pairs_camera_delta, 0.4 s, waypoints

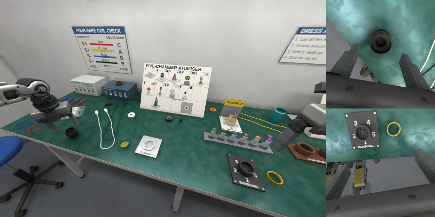R 363 102 279, 0 80 60, 99 7 -10, 110. L -457 86 513, -3 76 65, 87 -29 39, 69. Base. Head 7 37. Camera 451, 0 -80 -60

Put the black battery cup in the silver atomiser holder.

R: position x=+0 y=+0 z=+0 | L: position x=-6 y=+17 z=+22 rotation rx=-3.5 ry=+1.2 rz=-1.6 | base forward=+0 left=+0 turn_left=+0.0
